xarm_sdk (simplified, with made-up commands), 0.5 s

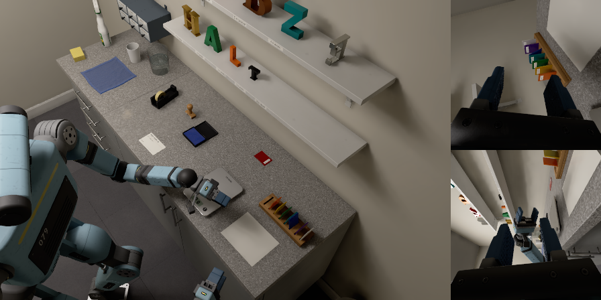R 663 -46 139, 37 93 5, 13 1 -99, 40. L 654 241 151, 89 -35 -29, -11 45 -89, 60. Camera 741 -524 1417, -7 63 -78, 99 11 0
right.set_servo_cartesian([663.3, -46.0, 138.8, -86.9, -6.9, -22.2])
right.set_gripper_position(362)
left.set_servo_cartesian([654.0, 241.2, 150.9, -107.8, 21.2, -117.9])
left.set_gripper_position(540)

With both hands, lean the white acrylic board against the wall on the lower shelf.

right.set_servo_cartesian([671.7, -35.1, 56.9, -89.3, -1.1, -25.0])
left.set_servo_cartesian([734.5, 204.0, 84.9, -129.9, 4.5, -122.8])
